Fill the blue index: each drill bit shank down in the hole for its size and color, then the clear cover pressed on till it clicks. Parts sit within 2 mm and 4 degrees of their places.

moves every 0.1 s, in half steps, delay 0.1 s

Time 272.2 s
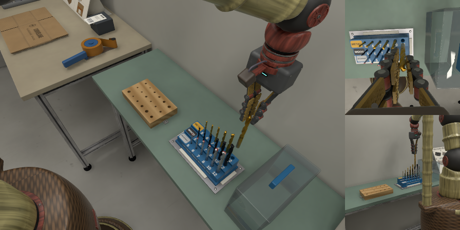C550 R546610338501600500560500420011e451510302

R497558497
R497556497
R499546498
R499532498
R497526497
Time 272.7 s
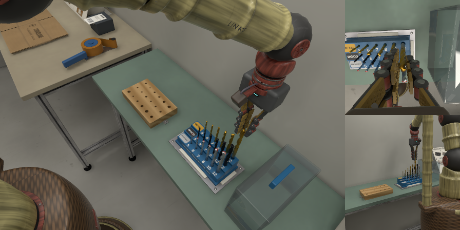C550 R546624338500600500560500420011e455514303

R499524498
R499526498
R499522498
R499514498
R497504497
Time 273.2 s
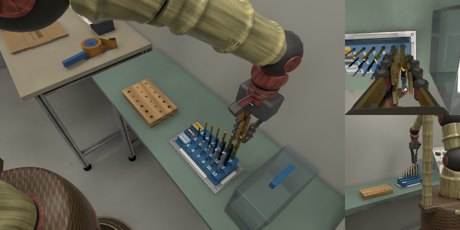C550 R546632338500600500560500420011e457516304

R497500497
hold
hold
R499500498500500500510
R499500498500500500508
hold
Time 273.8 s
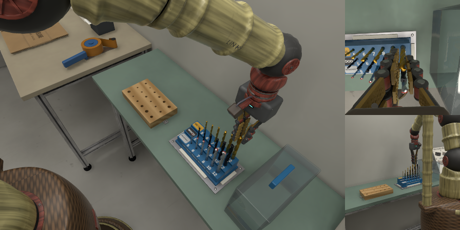C550 R546633338501600500560500420011e457516304

hold
hold
R497496497
hold
hold
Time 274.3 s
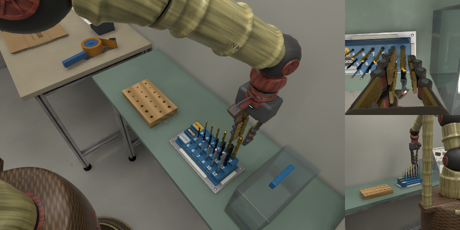C550 R546633338501600500560500420019e457516304

hold
R499482498
R499466498500500500540
R502446494500502500540
R503436490500506500540
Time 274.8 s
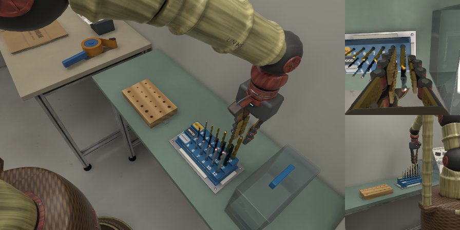C550 R546630338501600500560500420019e456515304

R510440480500516500540
R514456473500526500540
R516474467499534502540
R518480468500538500540
R515484469500538500540
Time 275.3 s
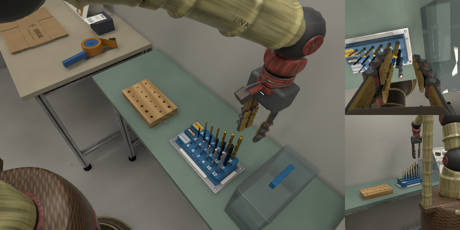C550 R548618334501600500546500411039e455512301

R512486472500538500540
R510488474500538500540
R511490474500538500534
R511490474500538500500
R511492476500538500500
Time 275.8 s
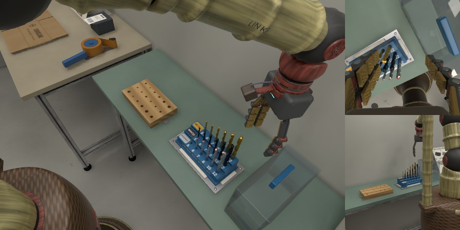C550 R552616327500600500514500401084e456512298

R508492477498538499500
R508492477498538499500
R511492476500538500500
R511494476500538500500
R511494476500538500500
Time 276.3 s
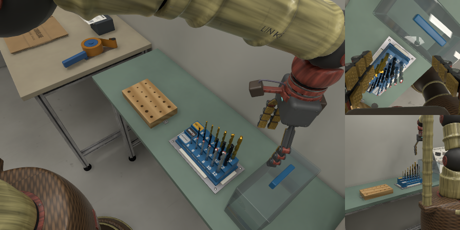C550 R555615321500600500480500402100e458513296

R510494478500538500500
R511494476500538500500
R510496474500538500500
R511496474500538500500
R512498472500538500500
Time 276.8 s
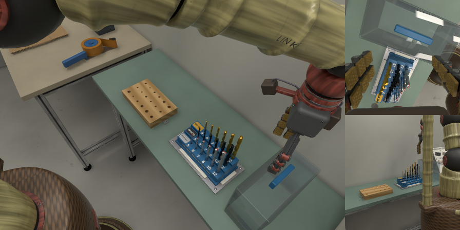C550 R559614315500600500448500415100e460514294

R514500473498536499500
R513502470498534499500
R511508474500528500500
R509514476500524500500
R507518483500516500500
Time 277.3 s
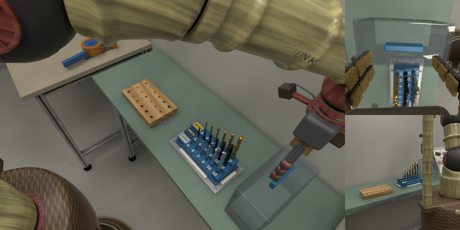C550 R562615308500600500424500435100e463516291

R503516490
R499510498
hold
hold
hold
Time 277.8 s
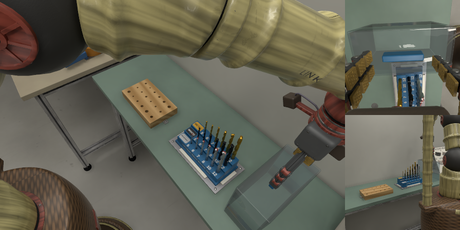C550 R564619306499600500420500440100e465517290

hold
R498498499
hold
R498498501
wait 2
R496496501
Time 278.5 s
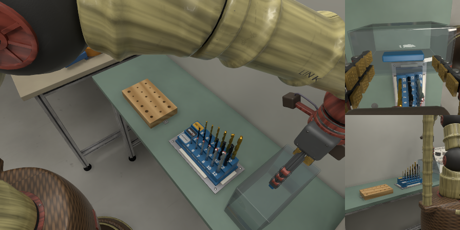C550 R564619306500600500420500440100e465517291

hold
hold
R496510501
R494524500
R494534500
R496532499
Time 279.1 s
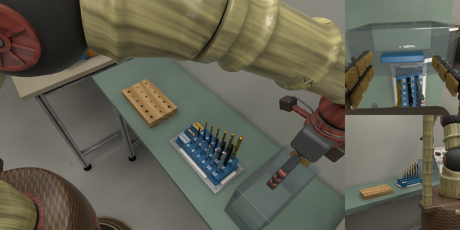C550 R563623306499600500420500440100e465518291

R496526499
R496516499
hold
hold
R498498499501500498460
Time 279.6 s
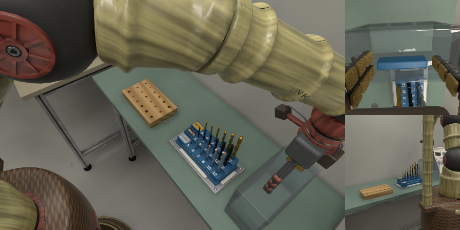C550 R563628306499600500420500440100e466520291

R498498499501500498460
R498498499500500500460
hold
hold
R496496501500500500460
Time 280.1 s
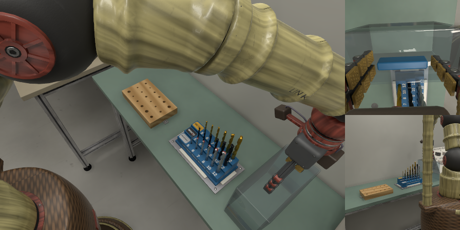C550 R563628306500600500420500440093e467520291

R496496501500500500460
R496496501500500500460
R498496499500500500490
R498496499500500500490
R498496499500500500490
